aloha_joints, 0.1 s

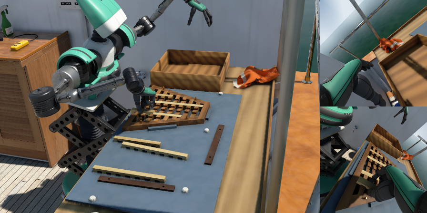R joints 105 89 -82 122 125 -77 -49, 383 -251 936, -6 0 -100, 13 99 -1, 0, tips 15 33 125, 22 62 125, 6 34 76, -12 62 122, -19 33 63. L joints 57 82 0 99 84 -98 9, 462 473 1101, 0 0 -100, -100 0 0, 96, tips 15 12 123, 21 -106 124, 4 -106 125, -12 -107 122, -28 -104 102. Torso joints 164. Base. Camera 923 -1483 1677, -31 82 -48, 95 32 -6
[0.996, 1.440, 0.002, 1.730, 1.461, -1.713, 0.161, 1.00, 0.015, 0.012, 0.123, 0.021, -0.106, 0.124, 0.004, -0.106, 0.125, -0.012, -0.107, 0.122, -0.028, -0.104, 0.102, 1.836, 1.550, -1.427, 2.132, 2.184, -1.336, -0.849, 0.00, 0.015, 0.033, 0.125, 0.022, 0.062, 0.125, 0.006, 0.034, 0.076, -0.012, 0.062, 0.122, -0.019, 0.033, 0.063, 0.164, 0.000, 0.000, 0.000]

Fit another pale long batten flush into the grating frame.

[0.993, 1.441, 0.005, 1.731, 1.463, -1.713, 0.161, 1.00, 0.015, 0.012, 0.123, 0.021, -0.106, 0.124, 0.004, -0.106, 0.125, -0.012, -0.107, 0.122, -0.028, -0.104, 0.102, 1.824, 1.436, -1.422, 2.094, 2.188, -1.364, -0.899, 0.00, 0.016, 0.040, 0.123, 0.021, 0.056, 0.124, 0.006, 0.034, 0.076, -0.012, 0.061, 0.122, -0.019, 0.033, 0.063, 0.164, 0.000, 0.000, 0.000]
